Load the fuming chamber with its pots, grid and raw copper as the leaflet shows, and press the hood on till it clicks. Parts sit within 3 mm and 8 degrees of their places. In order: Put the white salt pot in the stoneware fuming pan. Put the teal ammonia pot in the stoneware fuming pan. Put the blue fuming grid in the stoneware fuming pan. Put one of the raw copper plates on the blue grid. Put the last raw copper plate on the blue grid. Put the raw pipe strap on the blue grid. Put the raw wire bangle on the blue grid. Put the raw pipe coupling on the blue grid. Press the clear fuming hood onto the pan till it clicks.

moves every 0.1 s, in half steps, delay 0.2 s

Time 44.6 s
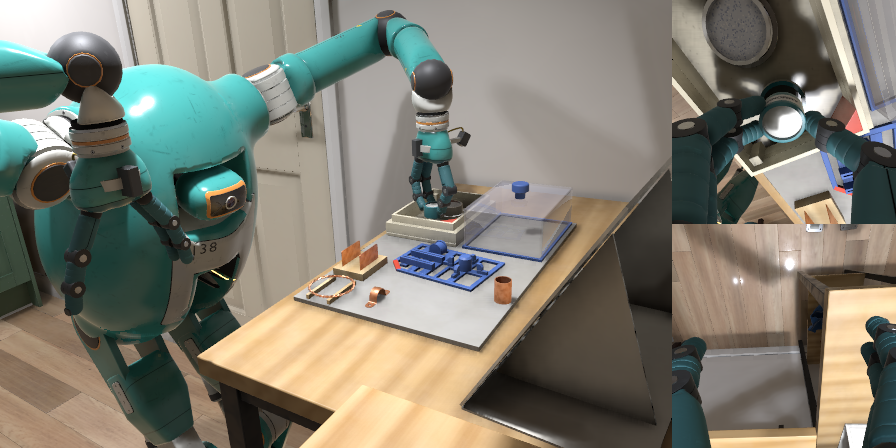C521 R432574402501600500557499582126t500425646i512574647m488574647e361517380 L538599512499600501542501409029t500524645i512478647m488477646e527522584

L500510500
L500510500
L500510500
L500510500
L500510500
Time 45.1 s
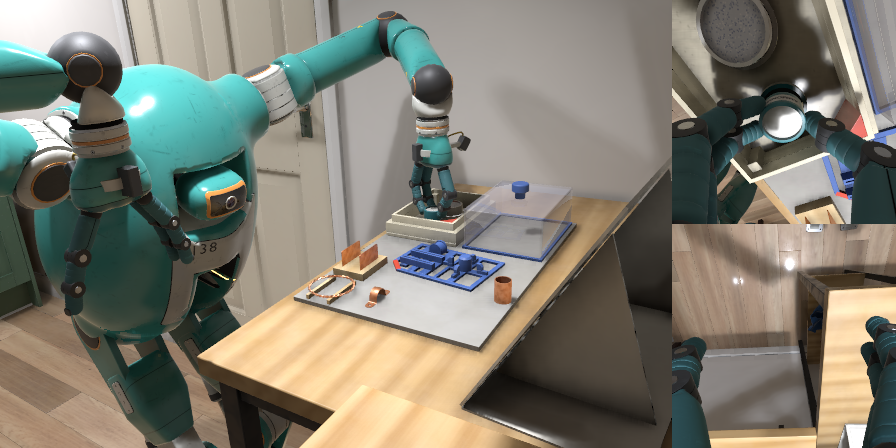C521 R432574402501600500557499582126t500425646i512574647m488574647e361517380 L538601512499600501542501409029t500524645i512478647m488477646e527523583

L500512500
L500512500
L500508500
L500504500
hold
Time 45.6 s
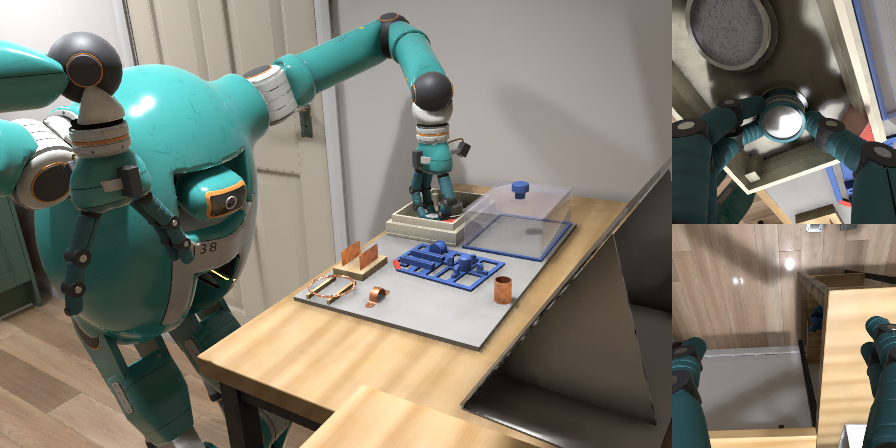C521 R432574402501600500557499582126t500425646i512574647m488574647e361517380 L538604512499600501542501409029t500524645i512478647m488477646e528523583

hold
Lt500492497i500507498m500506498
Lt500499500i500501500m500501500
Lt500502500i500498500m500498500
Lt500502500i500497500m500497500
Lt500503500i500496500m500496500
Lt500503500i500496500m500496500
Li500496500
Lt500502500
hold
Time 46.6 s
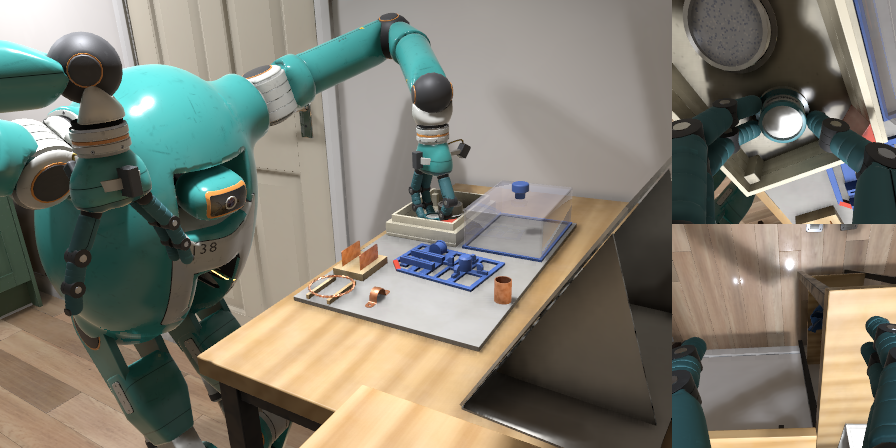C521 R432574402501600500557499582126t500425646i512574647m488574647e361517380 L538604512499600501542501409040t500529645i512472647m488472647e528523583

hold
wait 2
L500482500
L500462494500502500500t500499500i500501500m500501500
L503452470500508500500t500495499i500504499m500504499e506480476
L507452442500514500500t500499500i500501500m500501500
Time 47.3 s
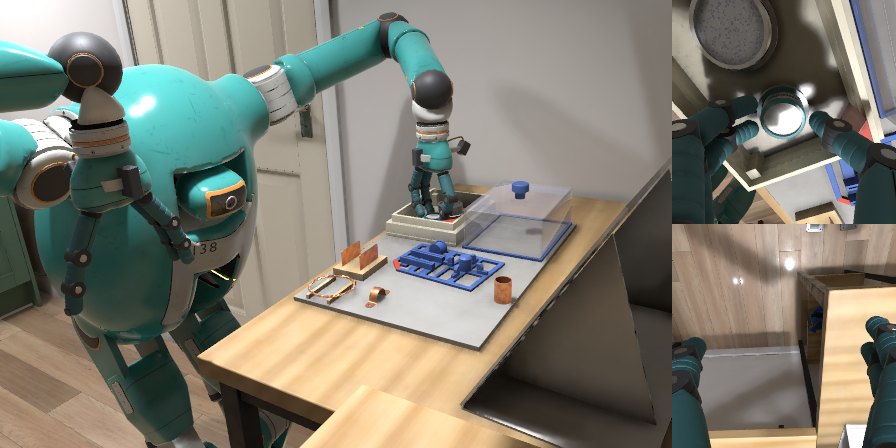C521 R432574402501600500557499582126t500425646i512574647m488574647e361517380 L538600512499600501541501409041t500530645i512471647m488471647e527522583

L509460416500518500500t500494499i500506499m500505499
L508470399500520500500t500501500i500500501m500500501
L511476393500520500500i500500501
L511480393500520500500i500498500
L511492393500520500500m500499500e515494397
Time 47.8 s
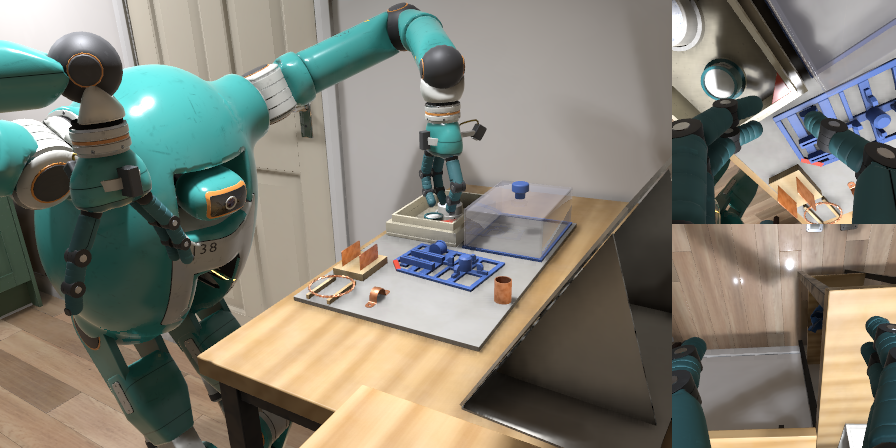C521 R432574402501600500557499582126t500425646i512574647m488574647e361517380 L541590489499600501526501403036t500527645i512474647m488474647e534518562

L511506399500520500500
L508526423499518499500
L503544452499514499500
L503544479497510500500
L503534494497506500500
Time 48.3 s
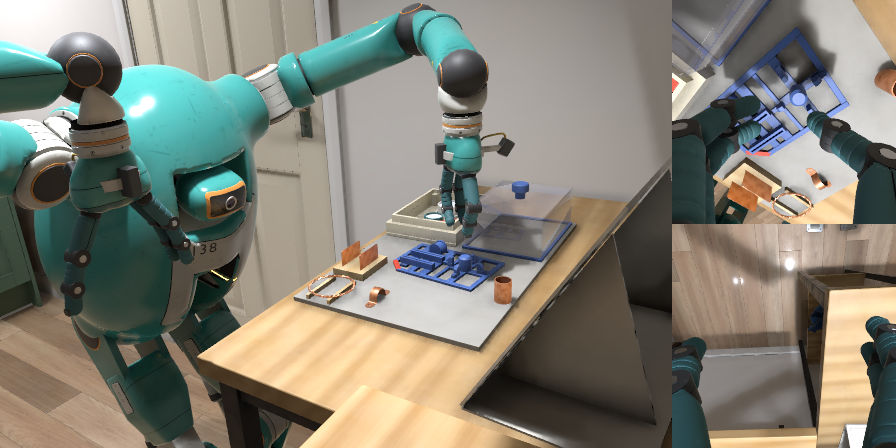C521 R432574402501600500557499582126t500425646i512574647m488574647e361518380 L543596466499600501508501400038t500528645i512473646m488473647e537521539

L500518500499504499500
hold
L500500500500500500500
hold
hold
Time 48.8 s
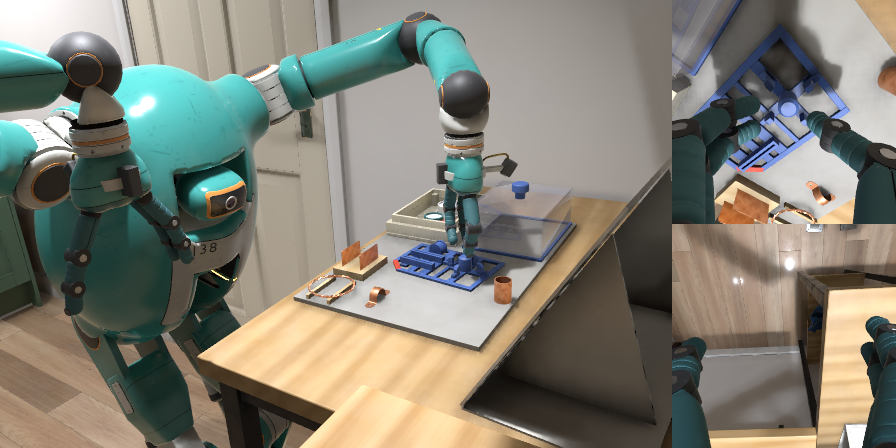C521 R432574402501600500557499582126t500425646i512574647m488574647e361518380 L543599466499600500506501400038t500528645i512473646m488473647e538523538

L500506500
L499514501
L500522503
L501524501
L500524500
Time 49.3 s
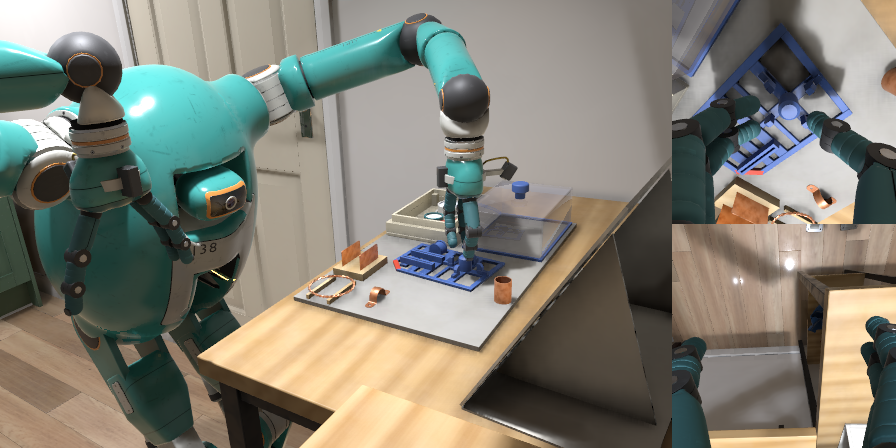C521 R432574402501600500557499582126t500425646i512574647m488574647e361518380 L543602466499600501506501400038t500528645i512473646m488473647e538524538

L500520500t500497501i500504500m500505500
L500516500t500496501
L500510500i500505500m500505500
Lt500495500i500505500m500505500
Lt500494500i500504500m500505500
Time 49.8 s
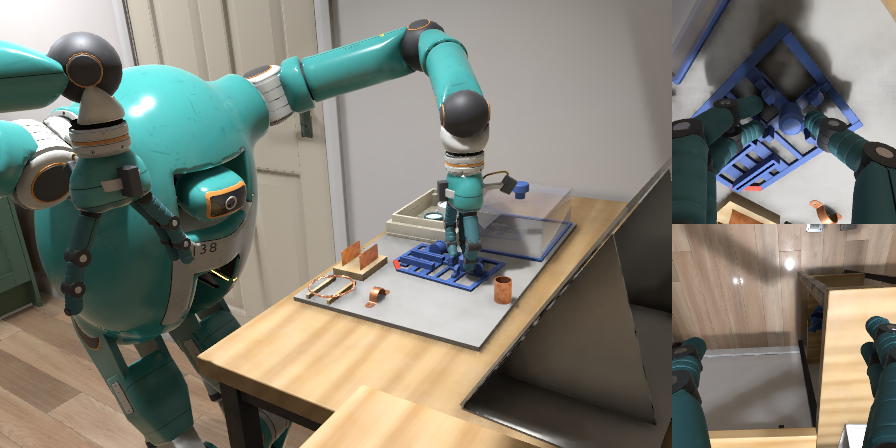C521 R432574402501600500557499582126t500425646i512574647m488574647e361518380 L543607466499600501506501400031t500525646i512476646m488477647e539527538

Lt500499500i500504500m500505500
Lt500498499i500500501m500501499
L500500500t500491496i500506498m500506497
Lt500482493i500511496m500512496
L499498499500498500500t500477490i500517493m500517494
L500482500500494500500t500478491i500516494
L500462503500488500500
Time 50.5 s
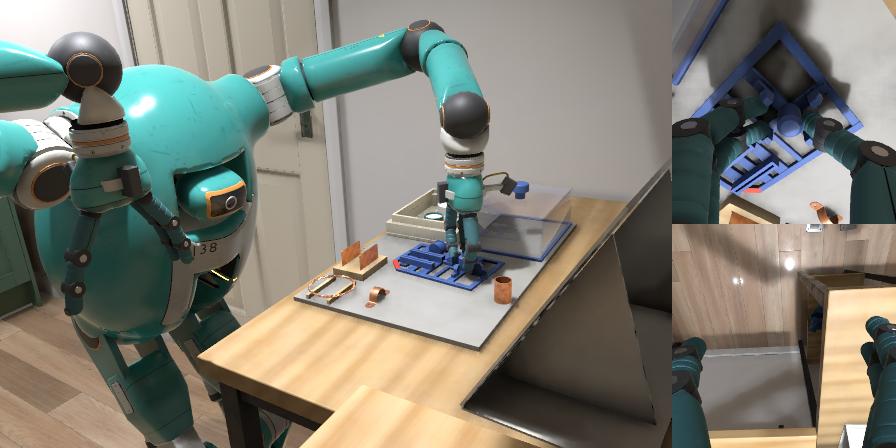C521 R432574402501600500557499582126t500425646i512574647m488574647e361518380 L543607466499600501506501400023t500521645i512480646m488481646e539527538

L502436507500472500500t500480492e491460513
L501416514500456500500
L501408528500448500500
L504418549500444500500
L506442573500444500500
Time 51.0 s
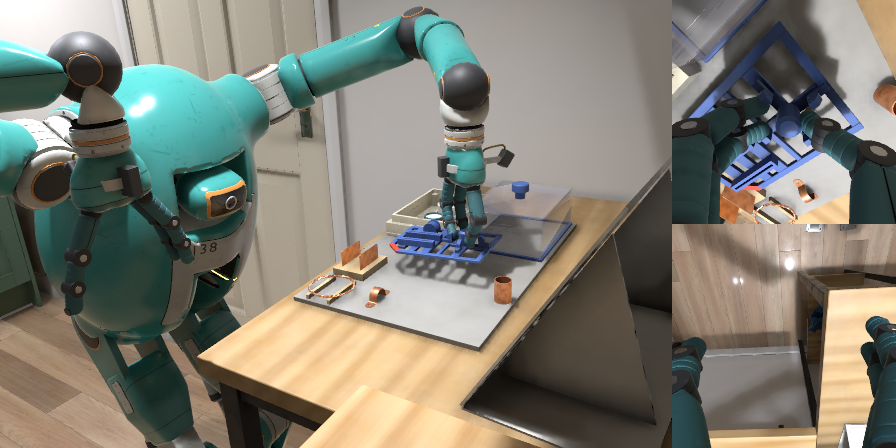C521 R432574402501600500557499582126t500425646i512574647m488574647e361517380 L543589469500600500536500407022t500520645i512480646m488481646e536517543

L506470592501444501500
L509488600501444501500
L509496603500444500500
L506500603500444500500
L506500603501444501500
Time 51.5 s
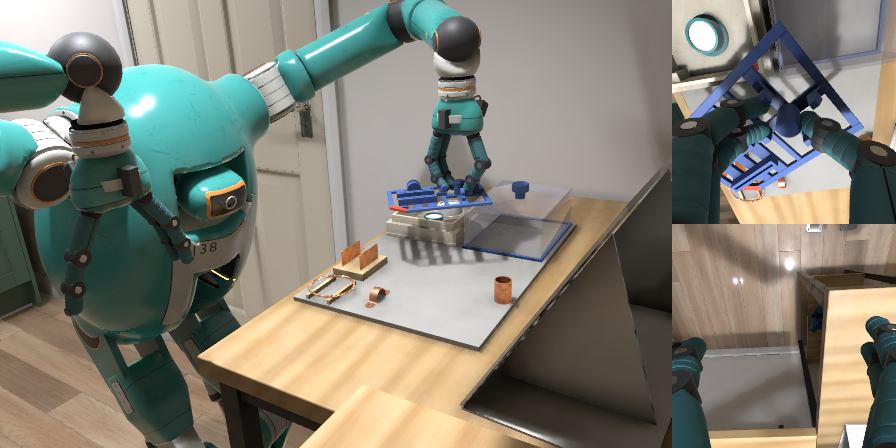C521 R432574402501600501557499582126t500425646i512574647m488574647e361518380 L545580493500600500579500438022t500520645i512480646m488481646e531514567

L509498603501446501500
L509502600500446500500
L507516593500446500500
L507532579501450501500
L504546552501456501500
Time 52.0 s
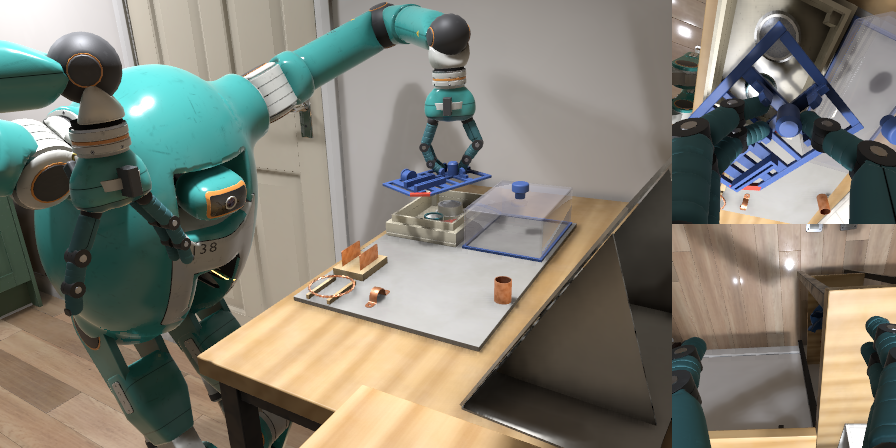C521 R432574402501600500557499582126t500425646i512574647m488574647e361518380 L547581518500600500598500481022t500520645i512480646m488481646e521520591

L501554525500464500500
L502546510500474500500
L501530501500484500500
L499514499500492500500
hold
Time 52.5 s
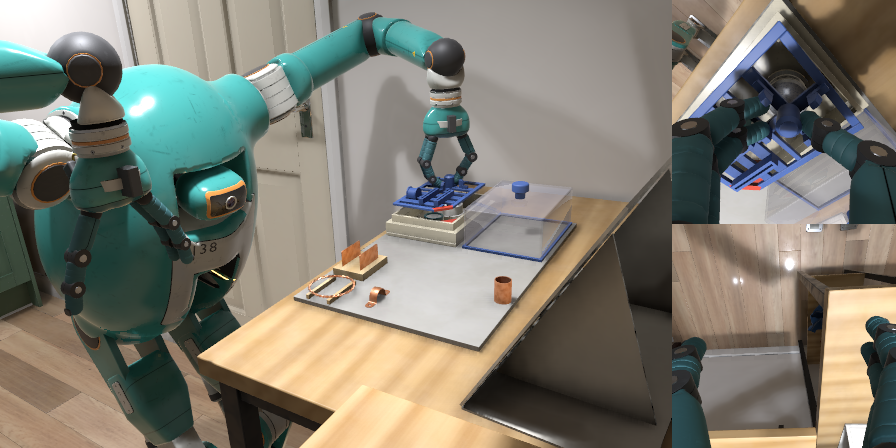C521 R432574402501600500557499582126t500425646i512574647m488574647e361517380 L548593528500600500599500515022t500520645i512480646m488481646e518523596

L500500500
hold
hold
L501502501497500503500
L506504503495500506500
L504508501
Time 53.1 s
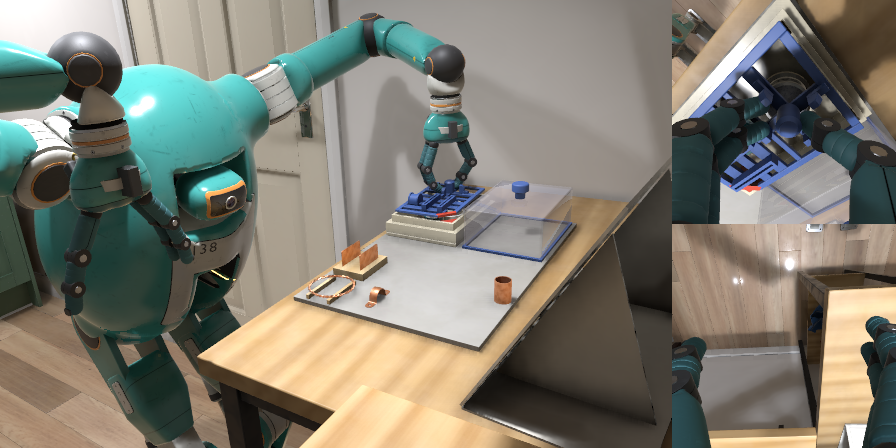C521 R432574402501600500557499582126t500425646i512574647m488574647e361517380 L548594528499600500599501517022t500520645i512480646m488481646e518523596

L501510501
L499512501
L499512501
L500510500497500500500
L499510499
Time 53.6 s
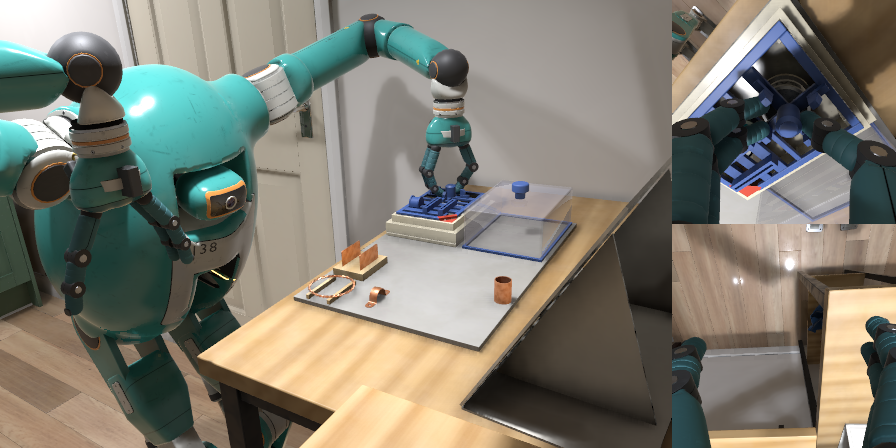C521 R432574402501600500557499582126t500425646i512574647m488574647e361517380 L548597529498600498599503517022t500520645i512480646m488481646e518523596

hold
L500502500
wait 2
Lt500485495i500512496m500513496
Lt500495499i500504499m500504499
Lt500501500i500499500m500499500
Lt500502500i500498500m500498500
Lt500503500i500497500m500497500
Lt500504500i500496500m500496500
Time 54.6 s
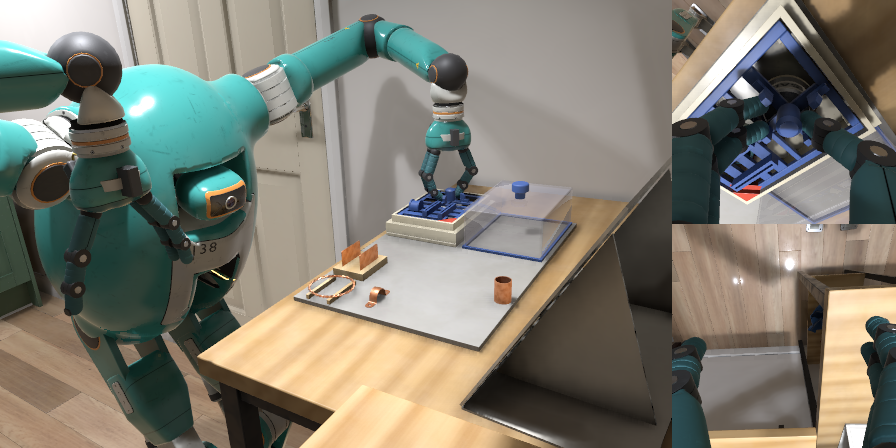C521 R432574402501600500557499582126t500425646i512574647m488574647e361517380 L548598528498600497599503517027t500522645i512478646m488479647e518523596

hold
hold
Lm500498500
Lt500501500i500499500
Lt500501500
Lm500499500
Lt500501500
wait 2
L500482500
L499462499t500496500i500504500m500505500
L490454491500506500500t500489500i500511500m500511500
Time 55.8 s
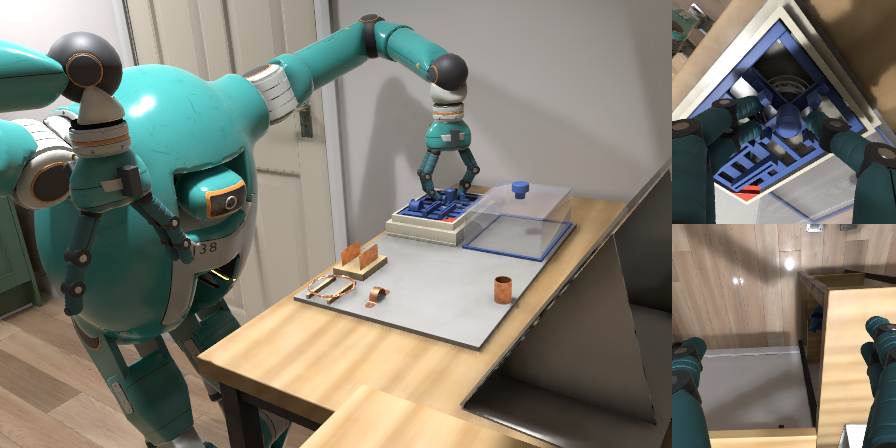C521 R432574402501600500557499582126t500425646i512574647m488574647e361517380 L548597528498600497599503517036t500527645i512474646m488474647e517523597

L478460477500512500500t500495499i500504499m500505499
L455476454501522499500t500498500i500502500m500503500
L435492435501530499500t500499500i500501500m500502500e525480461
L424504426501534499500t500491497i500507498m500508498
L424508423501534499500t500498500i500502500m500503500
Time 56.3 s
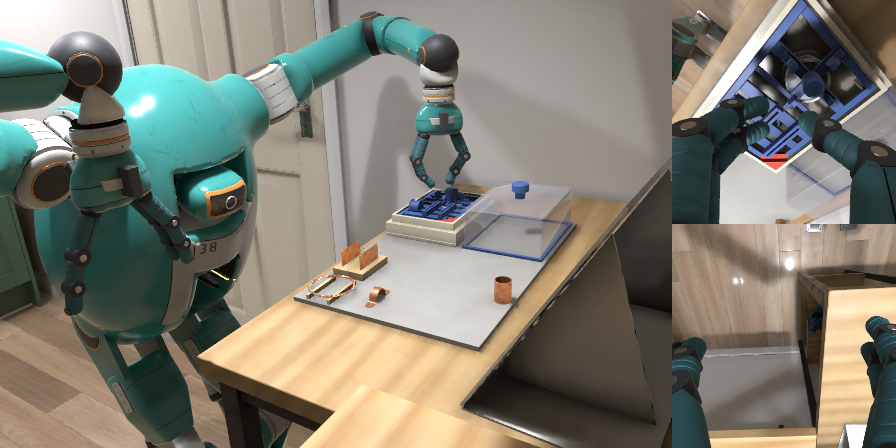C521 R432574402501600500557499582126t500425646i512574647m488574647e361517380 L539589519498600498600502501024t500521645i512480646m488480647e520521592

L423514424500534500500t500499500i500501500m500501500
L424512426500534500500t500495499i500504499m500504499e534474418
L424512426500534500500t500499501i500501501m500501500
L423510424500532500500t500496499i500503499m500504499
L424510426500532500500t500490496i500508497m500509497
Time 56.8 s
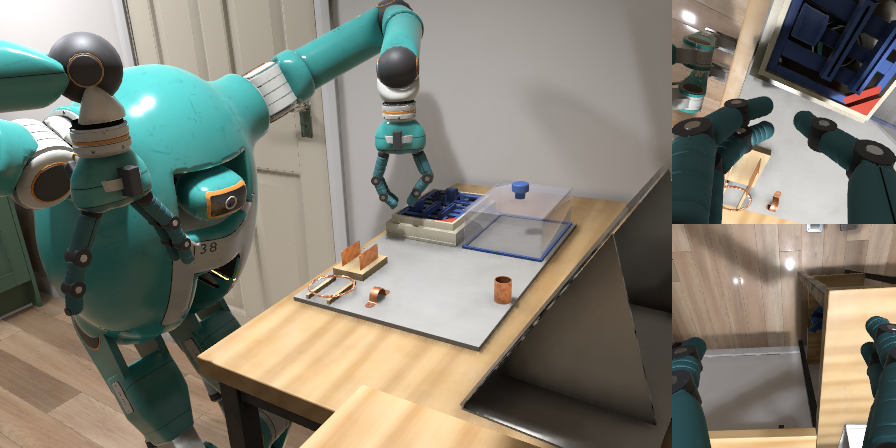C521 R432574402500600500557499582126t500425646i512574647m488574647e361517380 L516592497499600499594501467011t500514644i512485646m488486646e530514571

L427510428500532500500t500499500i500501500m500501500
L436508436500528500500t500494498i500505499m500504499e508488402
L448508447500524500500t500507504i500496503m500494503e500490416
L463506464500518500500t500506503m500495502e499494442
L476504478500510500500
